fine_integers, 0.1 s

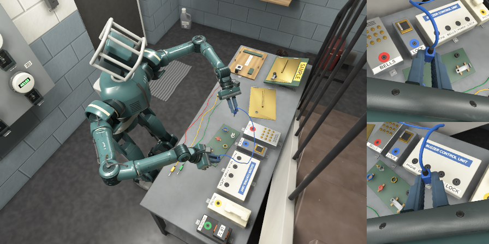R 615 -110 1025, 58 51 -64, 65 -76 -1, 13. L 581 197 1034, 58 -50 -64, -65 -76 0, 13. Base. Camera 776 -629 2099, -31 49 -82, 88 48 -5
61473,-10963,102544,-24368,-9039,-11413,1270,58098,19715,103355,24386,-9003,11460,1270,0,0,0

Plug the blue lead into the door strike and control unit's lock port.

63132,-12295,100066,-24378,-9037,-11438,22,61309,16695,101161,24388,-8979,11531,0,-22,11,-1
